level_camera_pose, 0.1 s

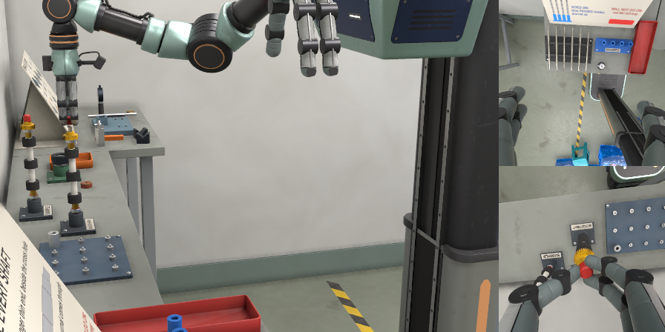R -385 330 1511, 0 100 0, 22 0 -98, 2, tips 0 -9 144, 12 11 146, -12 8 146. L 49 97 776, 0 100 0, -27 0 96, 126, tips 0 75 145, 12 -74 147, -12 -74 147. Base. Camera 1436, 0 28 96, 100 0 0
R404582628500600500522500402002t500500500i500500500m500500500 L512524444500600500473500596126t500500500i500500500m500500500 B500500500

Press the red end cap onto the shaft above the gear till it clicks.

R403583628500600500521500402000t500519490i500482492m500483492
